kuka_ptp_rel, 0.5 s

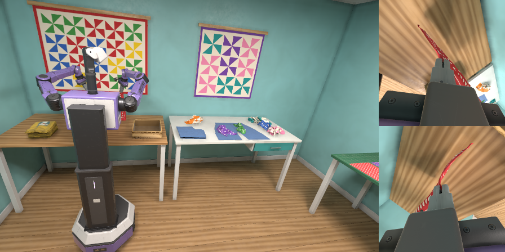R joints 125 21 56 65 111 78 -124, 655 -102 407, 26 28 -93, -67 -64 -38, 3. L joints 114 39 77 67 86 93 -135, 656 220 407, 26 -28 -92, 67 -64 38, 1. Torso joints 834. Base. Camera -1310 -385 881, 89 -21 -39, -19 -98 9

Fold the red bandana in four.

R: PTP_REL {A1 -5.62, A2 -2.80, A3 0.70, A4 -7.19, A5 0.20, A6 -1.31, A7 -3.40}
R: GRIP(5.2)
L: PTP_REL {A1 -4.16, A2 -3.42, A3 0.31, A4 -6.76, A5 1.19, A6 -3.07, A7 -3.22}
L: GRIP(1.3)
